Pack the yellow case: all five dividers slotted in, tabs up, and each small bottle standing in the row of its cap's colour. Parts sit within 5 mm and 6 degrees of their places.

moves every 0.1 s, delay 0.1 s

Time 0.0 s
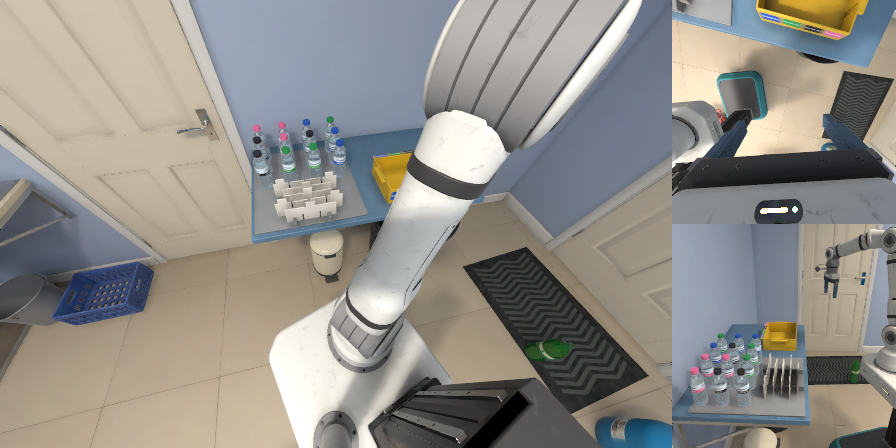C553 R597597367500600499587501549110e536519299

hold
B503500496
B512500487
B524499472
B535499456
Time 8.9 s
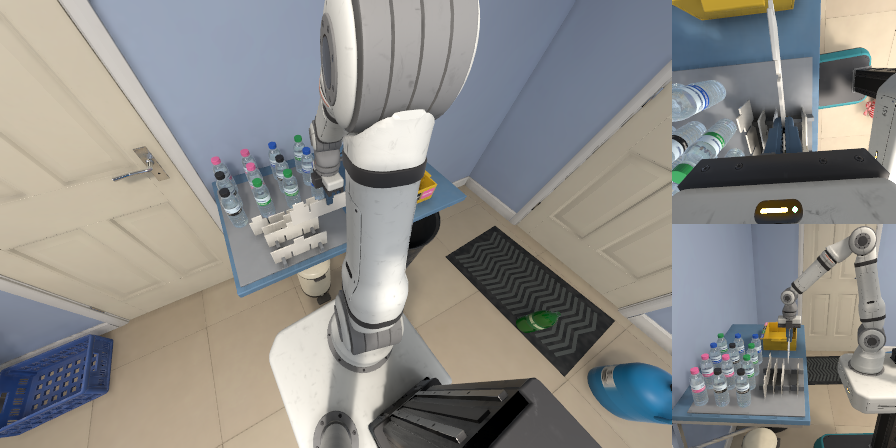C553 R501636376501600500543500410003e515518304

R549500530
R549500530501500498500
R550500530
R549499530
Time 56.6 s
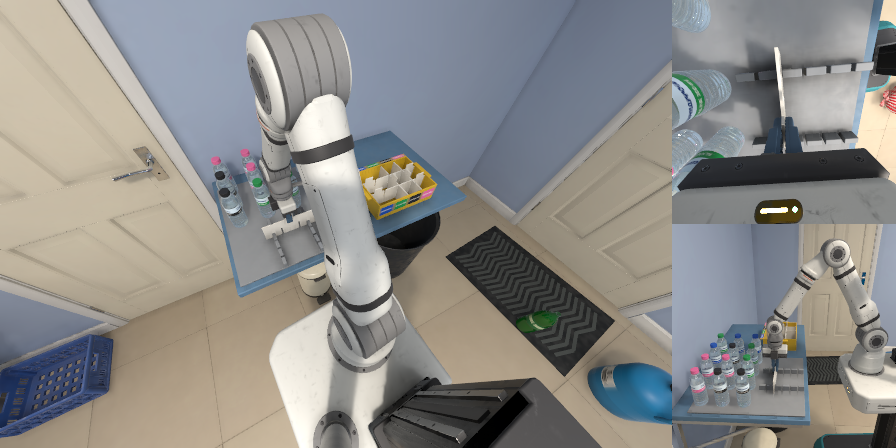C553 R463659374500600500543500410004e494528323

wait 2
R500487500
R500473500
R500458499
R501452500500498500500
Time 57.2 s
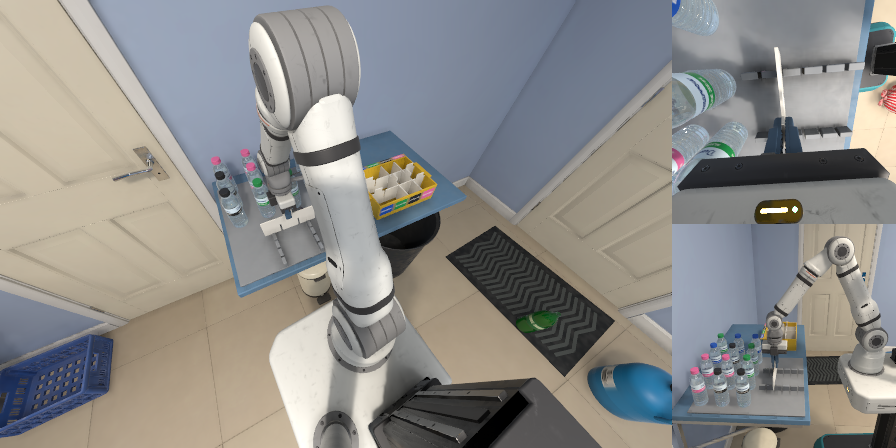C553 R463652374500600500543500410004e496526320

R506455503500492500500
R513465506500486499500
R522479511500483499500
R529489515500482499500
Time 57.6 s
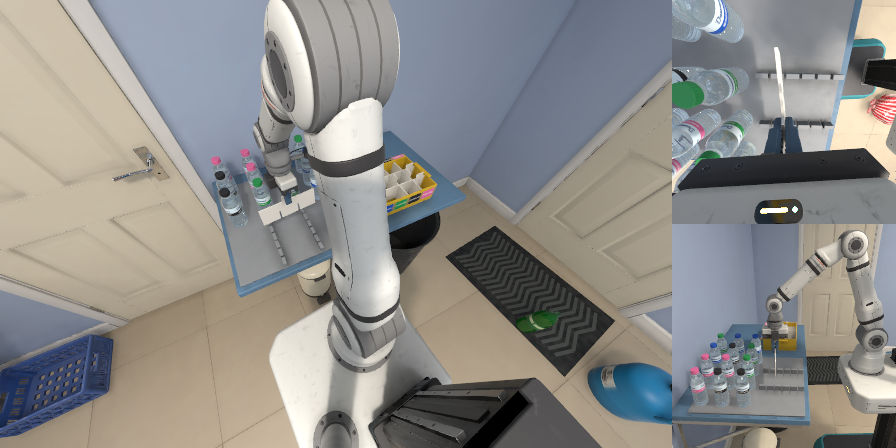C553 R466635375500600501555501417004e503521310

R534496517501482500500
R535497518501481500500
R536498518501481499500
R535498518501481499500
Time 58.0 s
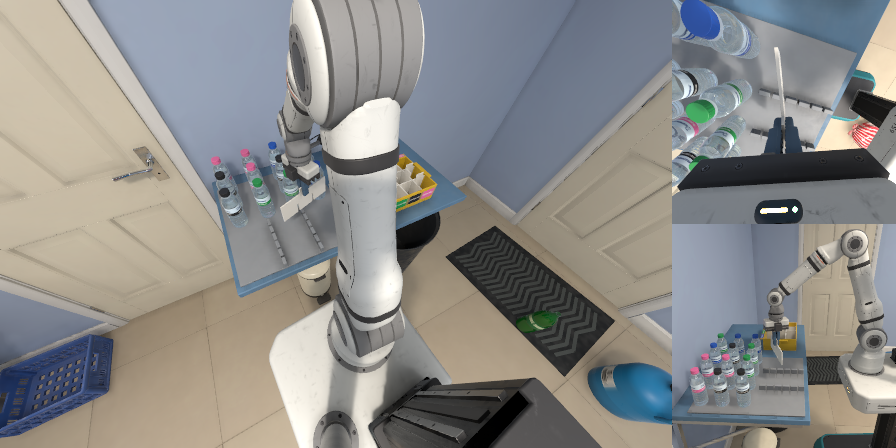C553 R480633382499600501575501434004e508520310

R535498518501481499500
R535498518501481499500
R536498518501481499500
R535498518501482499500
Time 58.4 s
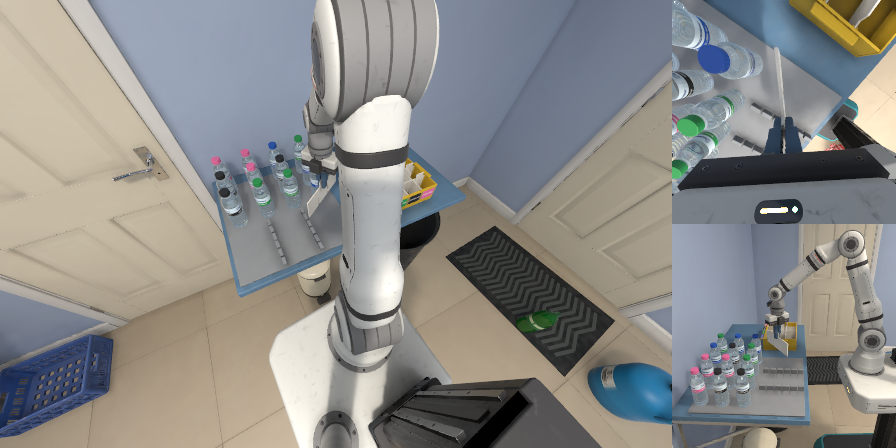C553 R497633391499600502592502460004e513521314

R535498518501482499500
R535498517501481499500
R535498518501481499500
R536498518501481499500
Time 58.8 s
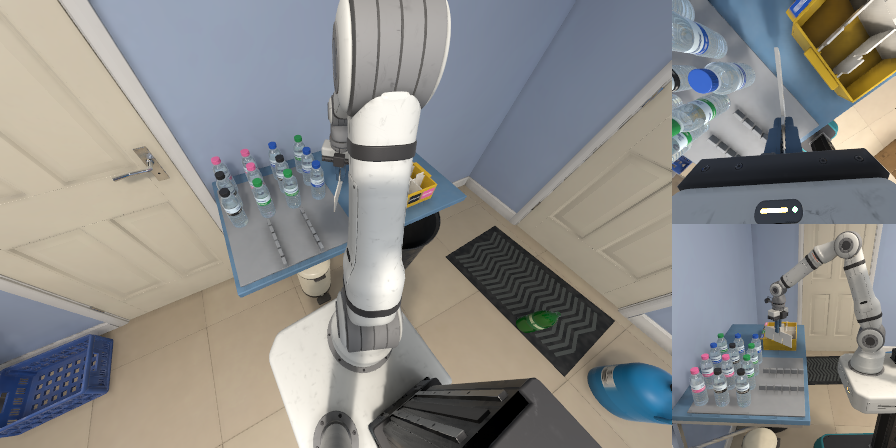C553 R509632397499600503599502483004e516522317

R536498518501481499500
R535498517501481499500
R535498517501481499500
R535498518501481499500
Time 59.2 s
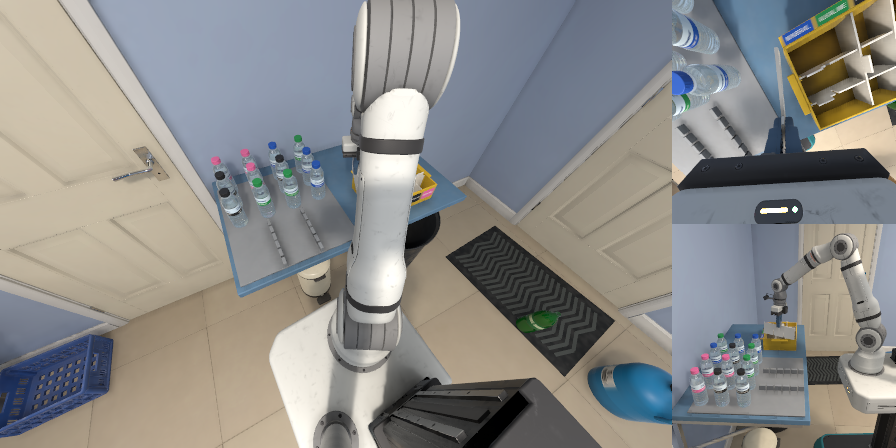C553 R524631404498600503599501511004e521524322

R535498518501481499500
R535498518501482499500
R535500517501485499500
R533504516500489499500
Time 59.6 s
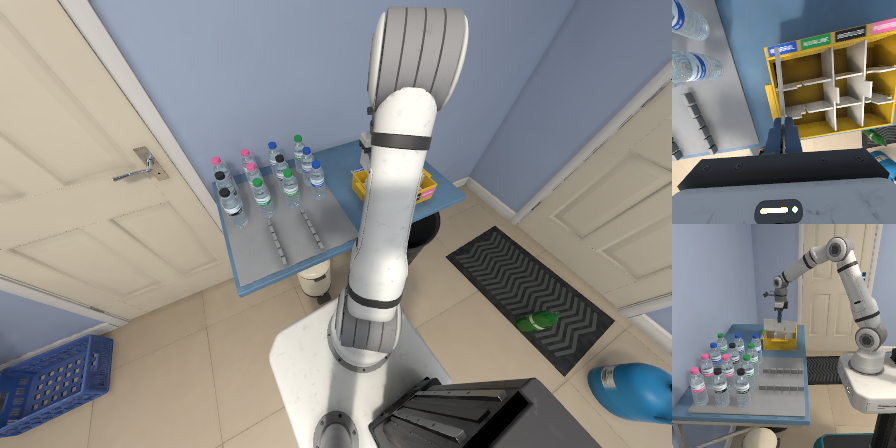C553 R539630412498600504593501536004e526527327

R525512513500494499500
R516520509
R507519504
R503513501
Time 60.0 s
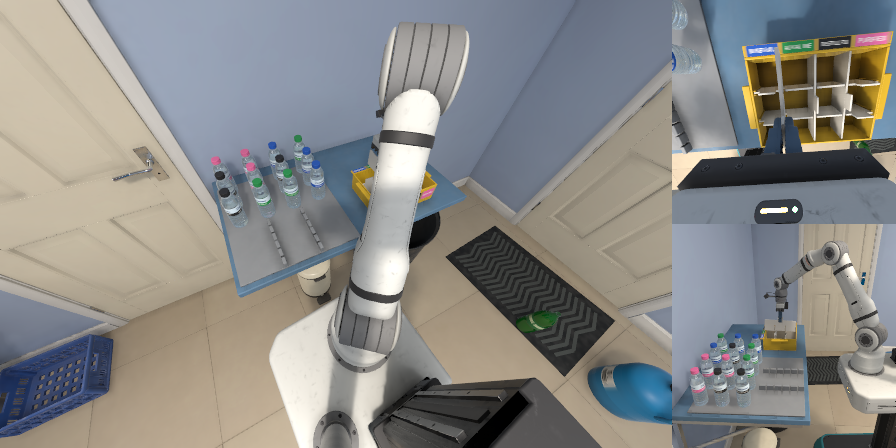C553 R548636417498600504590500543004e531531334

R500506499
hold
R500500500
hold
R500500500
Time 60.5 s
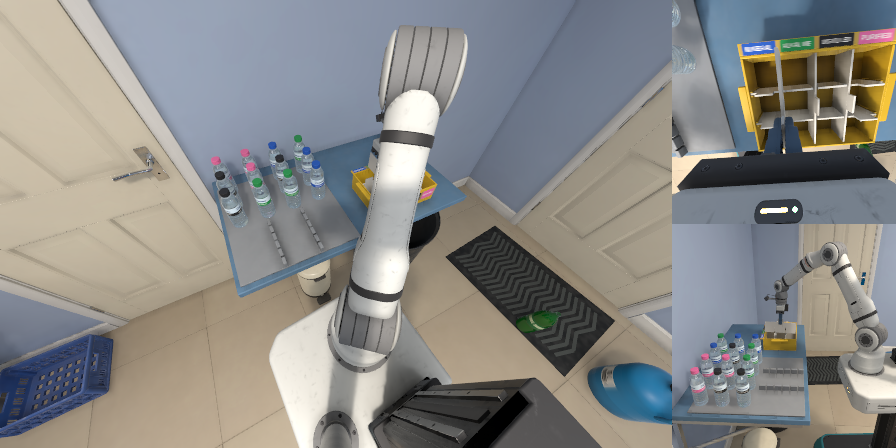C553 R548639417498600504590500543004e532532336

hold
hold
R500501500
R500503500
R500505500499500500500
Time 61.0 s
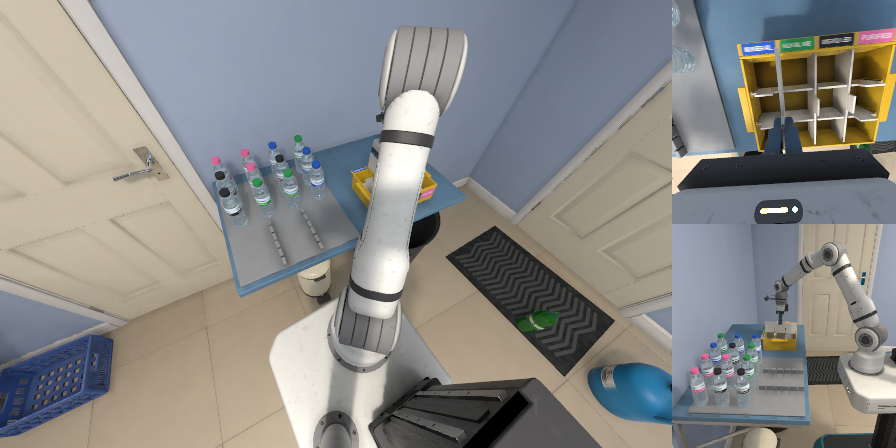C553 R548639417498600504590500543004e532533336

R500505500
R500504500
R501503499
R500503499498500499500
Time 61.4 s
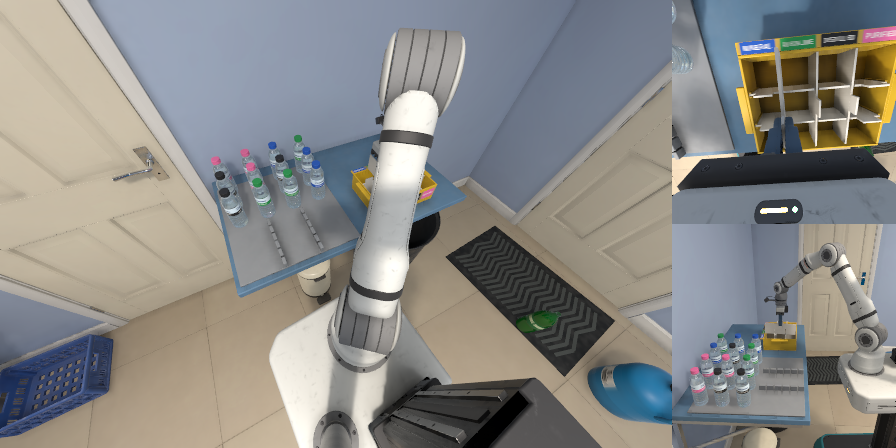C553 R548641417498600503590500543004e532533337

R500504500497500499500
R499504502497500499500
R500505501498500499500
R500503500
